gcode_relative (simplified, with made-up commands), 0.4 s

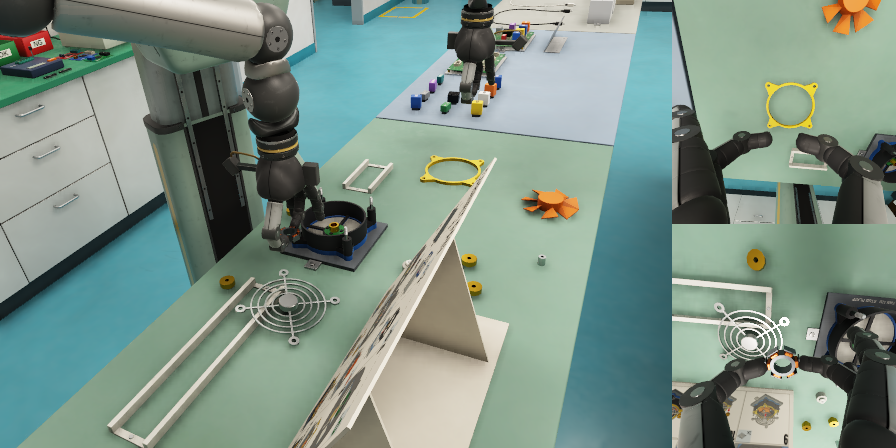R 437 -110 96, 0 -2 -100, -56 83 -2, 31, tips 0 -27 129, 23 77 145, 0 22 131, -23 78 145. L 370 396 163, 0 -1 -100, 47 -88 1, 24, tips 0 22 129, 23 -99 132, 0 -20 130, -23 -102 129. Base. Camera 1059 -462 573, -68 49 -54, 62 78 -8

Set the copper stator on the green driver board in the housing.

T1 G91 G1 X-37.1 Y85.3 Z13.1 A-0.5 B-0.1 C-5.8 S16.3
T2 G91 G1 X0.0 Y0.0 Z0.0 A0.0 B0.0 C0.0 S24.1
